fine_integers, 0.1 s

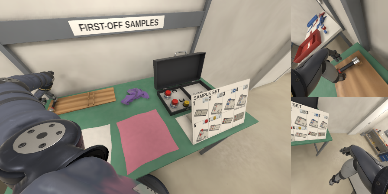R 387 -471 1225, 0 0 -100, 100 0 0, 96, tips 15 -12 123, 21 106 124, 4 106 125, -13 107 122, -28 104 102. L 163 887 922, 2 1 -100, 76 -65 1, 50, tips 15 -14 124, 24 -79 125, 7 -79 125, -10 -40 66, -21 -39 59. Base. Head 32 46. Camera 119 43 1461, 59 36 -72, 52 -85 0
38673,-47139,122516,-22206,-22221,-3,9600,1493,-1204,12306,2112,10564,12424,394,10632,12532,-1255,10668,12163,-2816,10435,10223,16319,88651,92212,-28527,-13059,-340,4954,1482,-1444,12425,2409,-7877,12495,654,-7920,12515,-966,-4025,6574,-2116,-3856,5908,0,0,0,5510,8003

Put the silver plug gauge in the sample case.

38658,-47186,122502,-22208,-22221,2,9600,1492,-1200,12307,2112,10562,12425,393,10631,12533,-1256,10666,12164,-2816,10434,10224,16109,89012,91296,-28392,-13145,-320,4986,1475,-1477,12426,2401,-7843,12489,657,-7918,12512,-970,-4015,6572,-2057,-3872,5880,3,1,-2,5504,8003
